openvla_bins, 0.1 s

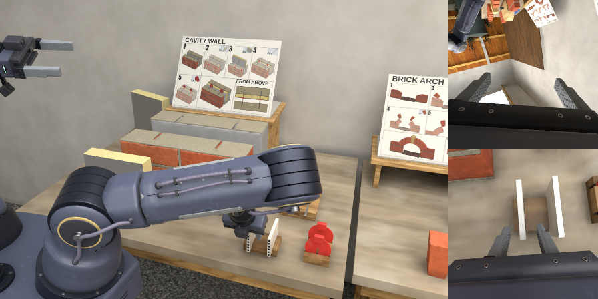R 73 240 1090, 19 57 80, 94 14 -32, 45. L -374 -210 885, 100 1 10, -7 -66 74, 110. Base. Camera 766, -2 -90 -44

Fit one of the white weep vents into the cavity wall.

128 131 131 128 128 128 79 128 128 128 128 128 128 255 128 128 128
